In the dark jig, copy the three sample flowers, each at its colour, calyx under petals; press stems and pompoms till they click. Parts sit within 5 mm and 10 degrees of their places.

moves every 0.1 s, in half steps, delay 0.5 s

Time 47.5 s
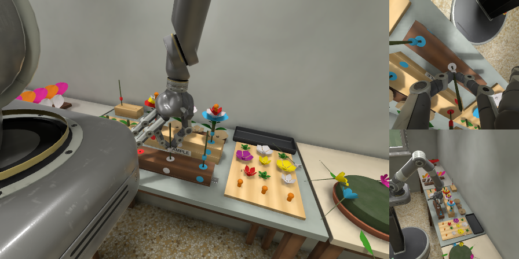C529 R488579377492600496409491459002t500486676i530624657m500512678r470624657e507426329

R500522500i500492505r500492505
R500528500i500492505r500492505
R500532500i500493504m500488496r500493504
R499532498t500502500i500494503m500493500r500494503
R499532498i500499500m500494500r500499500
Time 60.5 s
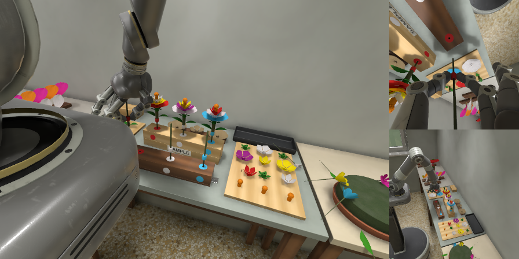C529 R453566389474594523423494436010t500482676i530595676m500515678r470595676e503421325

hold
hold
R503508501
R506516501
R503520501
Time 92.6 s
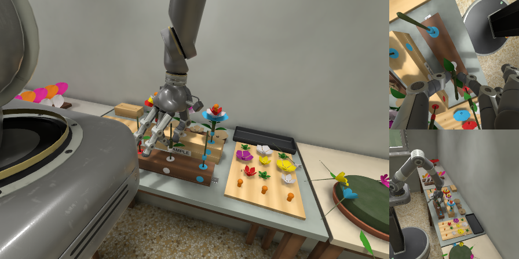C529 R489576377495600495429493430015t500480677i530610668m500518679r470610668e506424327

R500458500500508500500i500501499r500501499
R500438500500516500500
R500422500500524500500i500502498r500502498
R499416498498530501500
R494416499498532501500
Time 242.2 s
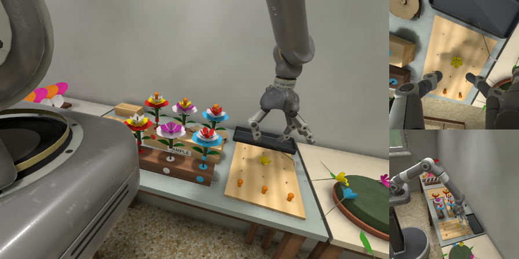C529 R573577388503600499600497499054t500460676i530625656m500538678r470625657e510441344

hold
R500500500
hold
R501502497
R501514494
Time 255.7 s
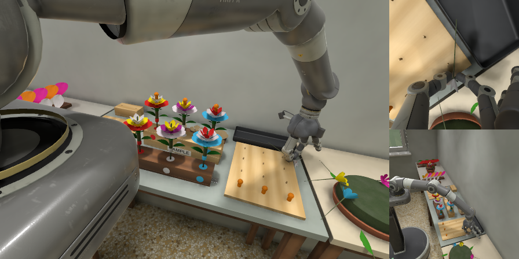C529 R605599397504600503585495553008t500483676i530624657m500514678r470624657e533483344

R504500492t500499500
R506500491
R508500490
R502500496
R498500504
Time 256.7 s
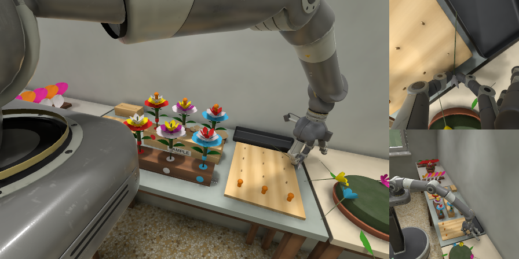C529 R608599392504600503585495552008t500483676i530624657m500514678r470623659e534482342

hold
R496500501
R493500500
R490500500
R491500497
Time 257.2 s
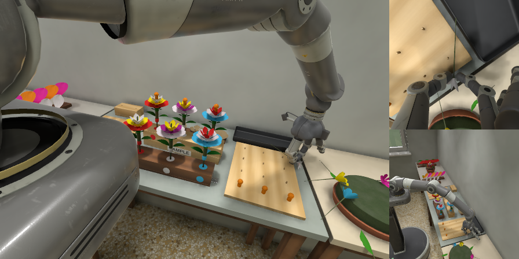C529 R607599394504600503585495552008t500483676i530624657m500514678r470623659e534482343

R491498494
R492498496
R492498496
R492498496
R492496496
R493490497
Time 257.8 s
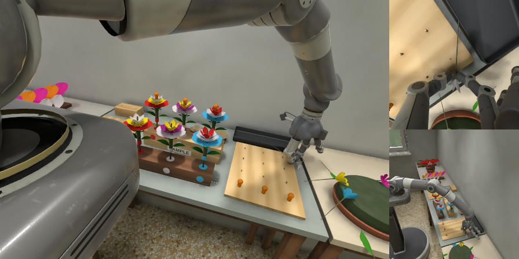C529 R605599394504600503585495553008t500483676i530624657m500514678r470623659e533480343

R494474499
R498458501
R498458501
R498466501
R498478501
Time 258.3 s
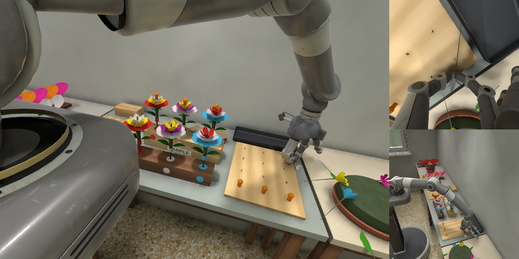C529 R603599393504600503585495552008t500483676i530624657m500514678r470623659e532476343

R500488500
hold
hold
hold
hold
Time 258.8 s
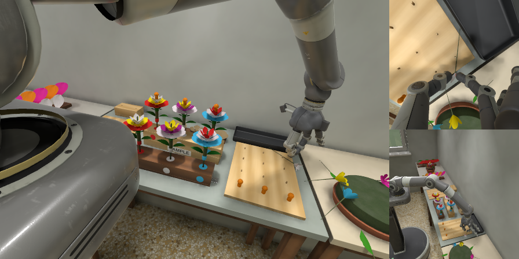C529 R602590393504600503585495552008t500483676i530624657m500514678r470623659e530469342

R499478498t500496500m500505500
R496456493500498500500t500489500m500511500
R485448467500494500500
R472454437500492500500
R462462419500490500500
R457468411500488500500
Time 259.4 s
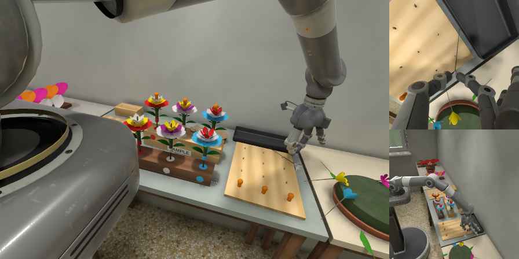C529 R602588393504600503585495552008t500483676i530624657m500514678r470623659e530468342

R456470407500488500500
R456474407500488500500
R457490408498488501500
R459510412499488503500
R468542432499490503500
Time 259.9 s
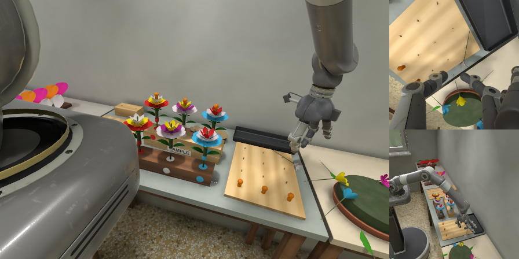C529 R597576381505600503582494557029t500473676i530624657m500525678r470623659e526450334

R482566456500492500500
R491564480498494501500
R497544495
R499524498
R500510500
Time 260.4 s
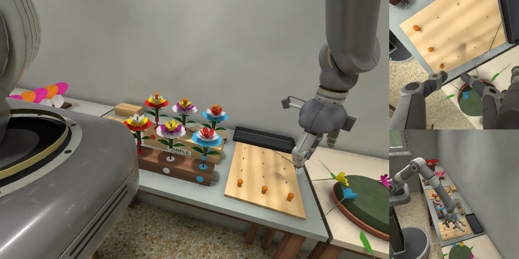C529 R584572355505600505574493567030t500472676i530624657m500525678r470623659e521432319

hold
hold
hold
R498514494
R498528489
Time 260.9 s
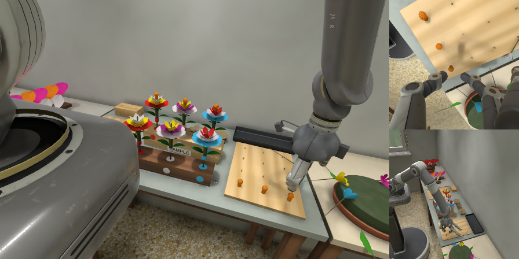C529 R582586349504600504571494570030t500472676i530624657m500525678r470623659e527438318

R497538492
R498538497
R500534500502498499500
R500526500
R500516500
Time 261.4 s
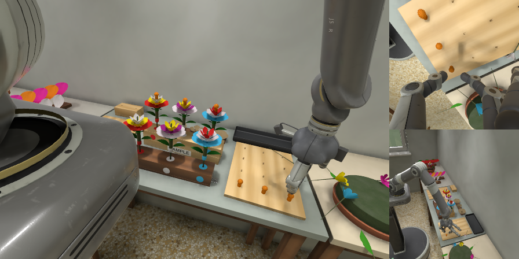C529 R582588348504600504571494570030t500472676i530624657m500525678r470623659e527438319

hold
hold
R500500500
hold
hold
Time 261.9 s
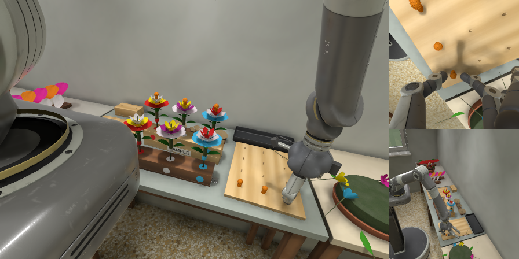C529 R581597347504600505570494571030t500472676i530624657m500525678r470623659e532444319

R499498498t500504500m500496500r500502498
R498498497t500510500m500495500
Rt500506500m500495500
Rt500505500m500495500
Rt500504500m500495500
Rt500502500m500497499r500502498
Rt500502499i500496504m500497498r500499500
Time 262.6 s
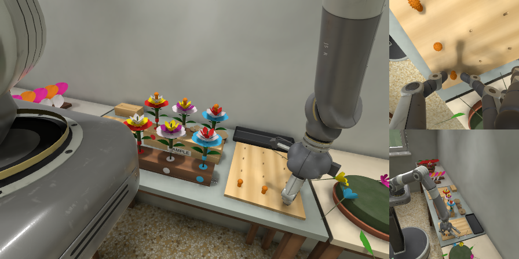C529 R581598347504600505570493571027t500474676i530624657m500524678r470623659e532445319

Rt500503499i500494505m500496498r500499501
Ri500493506m500496499r500499501
hold
Ri500495503r500499500
R500496500
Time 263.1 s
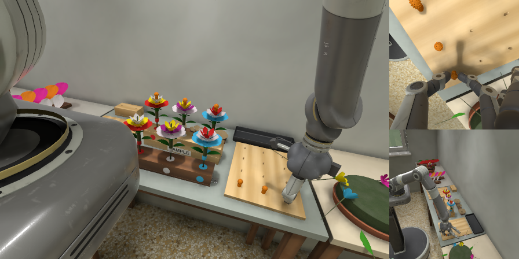C529 R581598347504600505570493571015t500480676i530624657m500518678r470621660e532445319

R500480500i500497502
R500462500500502500500r500496503
R498450501
R498446501500502500500
R494442502498504501500
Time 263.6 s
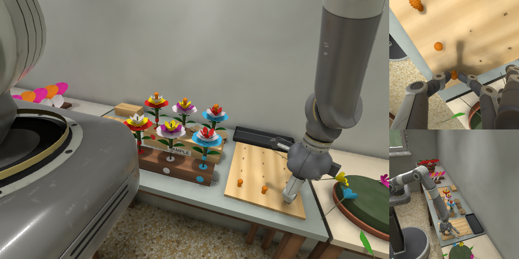C529 R581598347504600505570493571014t500481676i530615665m500518678r470618663e532445319

R489440502498504501500
R482438505500504500500
R473436506500504500500e459456486
R460436513500506500500
R445442518498506501500
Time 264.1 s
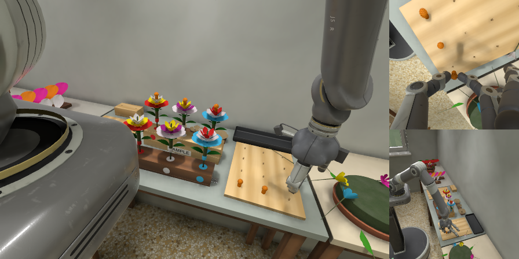C529 R581586347505600505572493569014t500481676i530614666m500518678r470614666e527438317

R432450524498506501500
R420460528498508501500
R410466527499508503500
R405470531501508502500
R405474531500508500500
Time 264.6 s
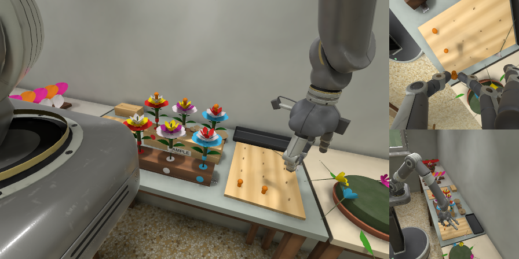C529 R573568350505600505575493566014t500481676i530614666m500518678r470613666e515425315

R405474531498508501500
R405474531499508503500
R405474531499508503500
R405474531500508500500
R403472532500508500500
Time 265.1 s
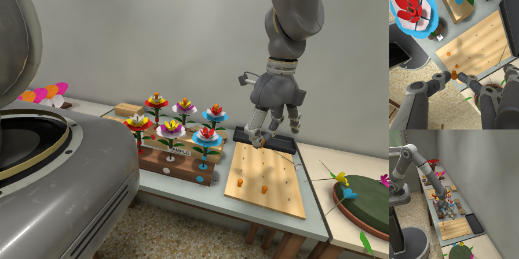C529 R549558358506600505580493560014t500481676i530613666m500518678r470613666e497414315

R402472530499506503500
R405474531499506503500
R405476531498508501500
R408480531500506500500
R417504527501506502500
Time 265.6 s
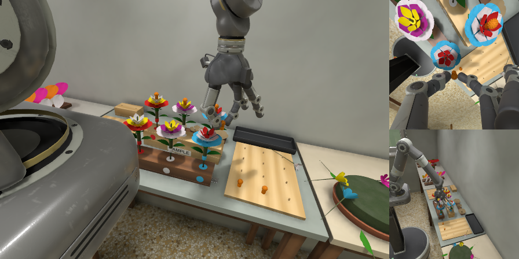C529 R522550366506600504584493553014t500481676i530613666m500518678r470613666e479407313

R434530520
R463540513499502503500
R486536505
R497524499500502500500
R500510500
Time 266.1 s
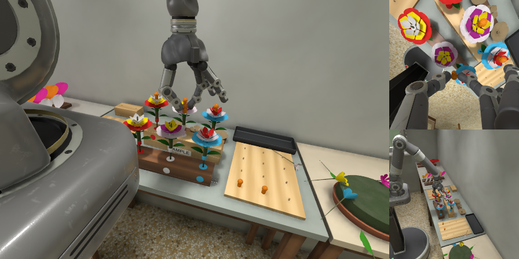C529 R495544375507600504588492547014t500481676i530613666m500518678r470613666e468403309

R501502502
hold
hold
hold
R499504498
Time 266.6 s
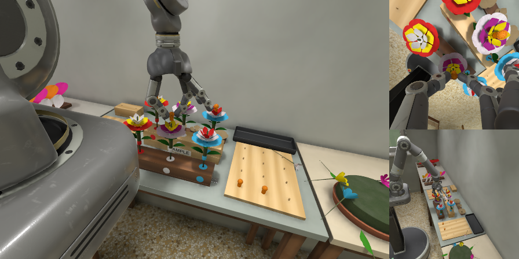C529 R488552377506600503589493545014t500481676i530613666m500518678r470613666e467406316

R498510497
R499512498
R500512500
R500512500
R500510500
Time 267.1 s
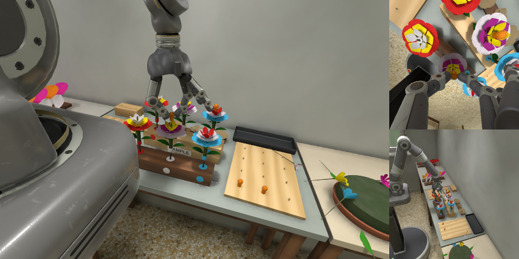C529 R488553377506600503589493545014t500481676i530613666m500518678r470613666e467406316

R502506499
hold
hold
hold
Rt500501500m500498500
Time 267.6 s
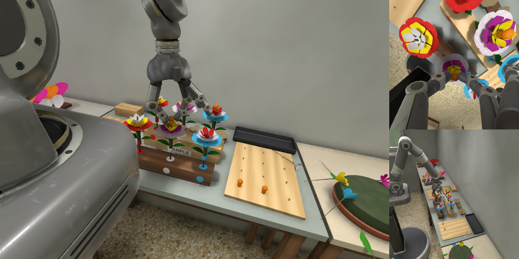C529 R488556377506600503589493545014t500481676i530613666m500518678r470613666e468407319

Rt500500499m500499500
Rt500498500m500501500
Rt500498500m500502500
hold
hold
R500496500t500499500i500501500r500501499
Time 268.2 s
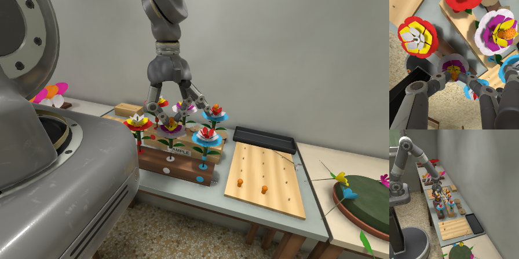C529 R488556377506600503589493545014t500481676i530613666m500518678r470613666e468407320

R500486500
R500480500t500499500i500504497r500505497
R500480500t500499500i500506495r500507495
R500486500i500507494r500507494
R500492500i500506494r500505495
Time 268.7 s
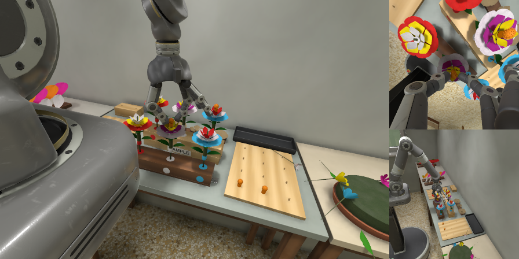C529 R488556377506600503589493545018t500479676i530613666m500520678r470613666e468407320

Ri500504496r500504496
Ri500503497r500503497
hold
Rr500501499
hold
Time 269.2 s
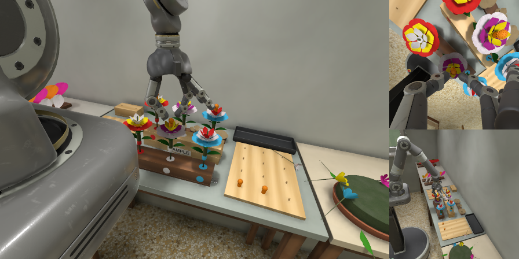C529 R488552377506600503589493545019t500478676i530620661m500520678r470620661e467406316

Rt500505500m500494500r500501500
hold
Rt500505500m500494500
Rt500505500m500494500
Rt500505500m500494500
Rt500505500m500494500
Rt500505500m500495499
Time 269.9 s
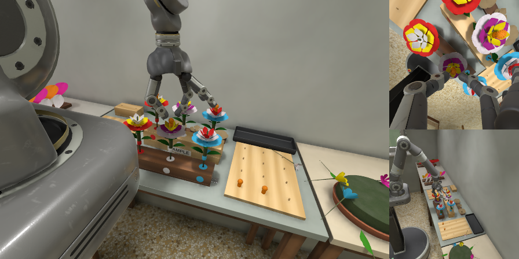C529 R488552377506600503589493545018t500478676i530624657m500519678r470625656e467405316

Rt500505500
R500504500502500499500t500502499m500495498
R500510500502500496500t500503498i500496504m500492497r500495504
R500514500504500495500t500502499i500495505m500493498r500494505
R498516501i500493506r500494505
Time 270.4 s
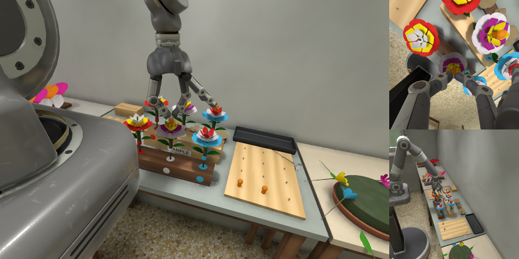C529 R488552377506600503589493545001t500486676i530624657m500510679r470625657e467405316

R499518498t500504499i500494505m500491497r500494504
R499524498i500497502m500491496r500496503
R499524498t500504499i500498501
R501524497497500499500
hold
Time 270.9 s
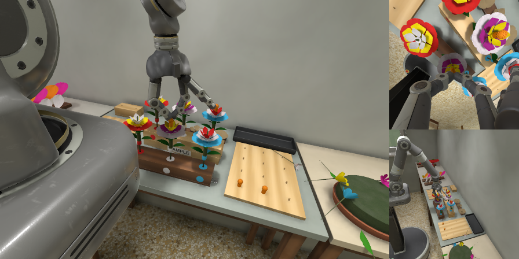C529 R488553377508600505589490545000t500488675i530622659m500508678r470621660e466406316

hold
R501506497t500502500m500492498
R501490497t500501500m500497499
R500480500t500499500m500501500
R500472500t500496500i500502499m500505500r500502499
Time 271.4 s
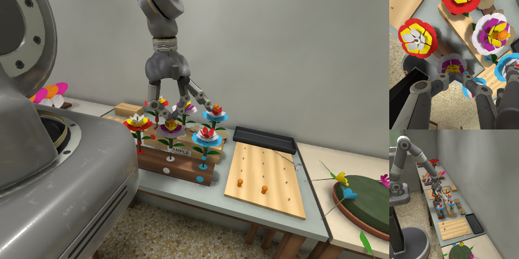C529 R488554377509599506589489545000t500490674i530615664m500509678r470616664e466406317

R500480500t500488500i500505496m500512500r500505496
R500492500i500506495r500506495
Rt500491501i500506495r500505496
Rr500505496
Ri500503498r500505496
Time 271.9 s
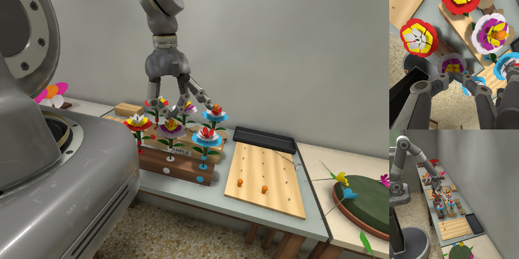C529 R488552377509599505589490545000t500489675i530615664m500509678r470616664e465405315

Rr500503497
R502496499t500496500m500504500
R502478499t500495500
R509464496t500496500m500504500
R540474487500502500500
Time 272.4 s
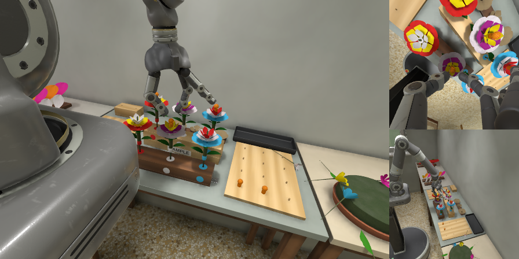C529 R488549377509599505589490545020t500477676i530623658m500521678r470622660e465404313

R573496479498504501500
R591514477499504503500
R596524474499504503500
R596528471500504500500
R598528470500506500500e551514521
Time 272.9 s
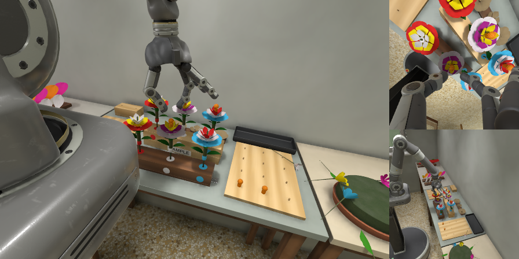C529 R489545376509599505589490545028t500473676i530625657m500525678r470625657e464403309

R597528473500506500500
R595534472500506500500
R589546474
R579558478500504500500
R564574481500506500500
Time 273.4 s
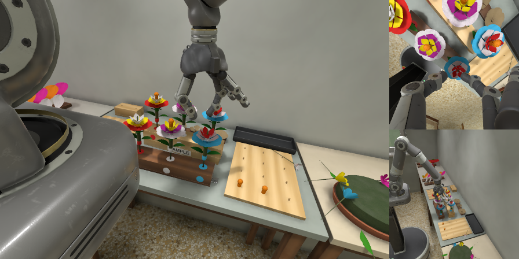C529 R513548370507600504590492542030t500472676i530624657m500526678r470625657e473405312

R548588485499504498500
R527590494499504498500
R511586498
R503566501502502499500
R499544498
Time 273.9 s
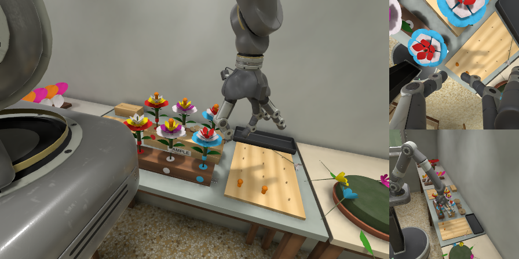C529 R538560362506600503592493538030t500472676i530624657m500526678r470625657e490412320

R497522499
R498510501
hold
hold
hold
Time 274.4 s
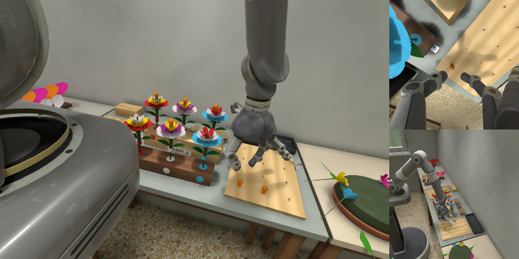C529 R546583360506600502594494534030t500472676i530624657m500526678r470625657e506426331

R498514497
R498530494
R499538496
R499538498
R500532500
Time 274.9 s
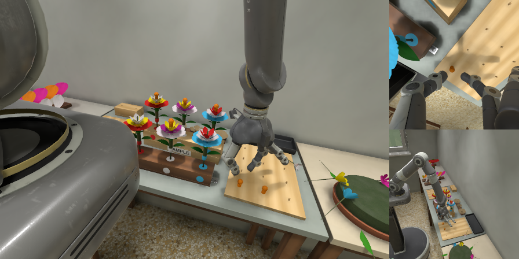C529 R546586360506600503594493534030t500472676i530624657m500526678r470625657e507428332

R500526500
R500516500
R498506501
hold
hold
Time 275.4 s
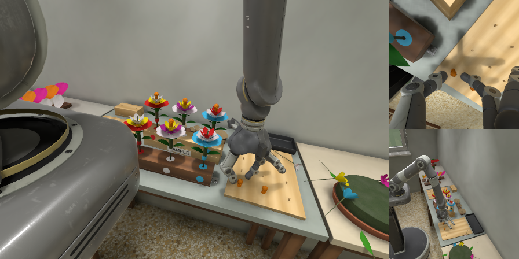C529 R545595359506600502594494534030t500472676i530624657m500526678r470625657e511434335

hold
R499500498t500505500m500495500
R498500497m500494500
Rt500505500
Rt500505500m500494500
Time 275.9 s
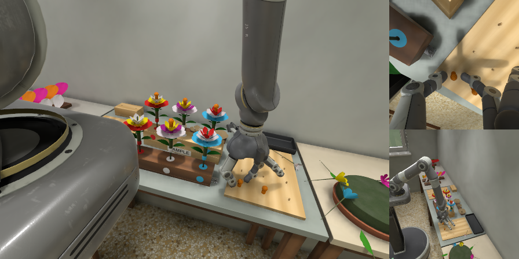C529 R545598359506600503594493534030t500472676i530624657m500526678r470625657e513436336

Rt500505500m500495500
Rt500502499m500497499r500499501
Rt500502499i500497502m500496498r500495504
Rt500503499i500496504m500495498r500493506
Ri500496503r500492506
Ri500494505r500494505
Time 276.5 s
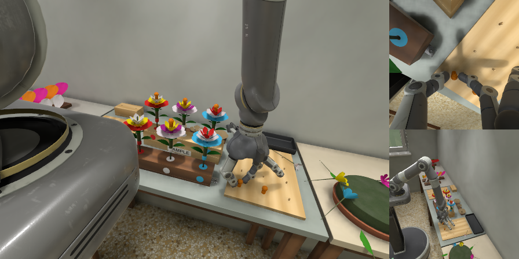C529 R545598359506600503594493534017t500478676i530624657m500519678r470625657e513436336

Rr500495504
R500496500i500495504
R500480500
R500462500
R500450500
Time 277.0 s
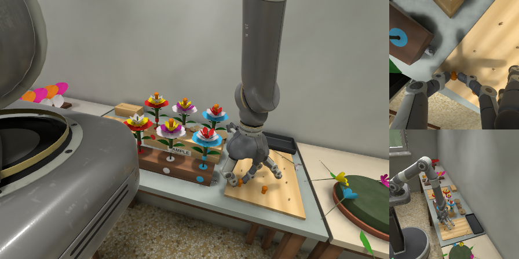C529 R545598359506600503594493534014t500480676i530620661m500517678r470617663e513436336

R500448500
R500446500
R500446500498502501500
R502446499
R500446500
